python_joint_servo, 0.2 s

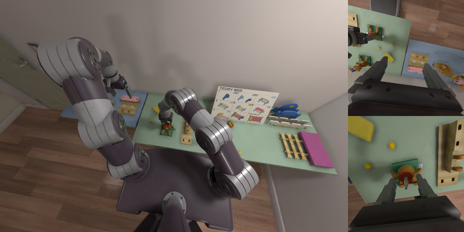R joints -42 60 16 75 -2 29 -135, 410 123 114, 2 0 -100, -3 -100 0, 55. L joints 27 22 7 99 0 53 -27, 419 376 383, 0 0 -100, 0 100 0, 94. Torso joints 807. Base. Camera 10 12 909, 50 7 -86, 14 -99 0
right.servo_j([-0.735, 1.051, 0.271, 1.305, -0.029, 0.498, -2.356])
right.gripper.move(0.055)
left.servo_j([0.479, 0.381, 0.116, 1.719, 0.000, 0.926, -0.479])
left.gripper.move(0.094)
torso.move(0.807)
base.move(0.000, 0.000, 0.000)

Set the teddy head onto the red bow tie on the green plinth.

right.servo_j([-0.716, 0.942, 0.276, 1.383, -0.028, 0.527, -2.297])
left.servo_j([0.478, 0.380, 0.116, 1.720, 0.000, 0.925, -0.478])
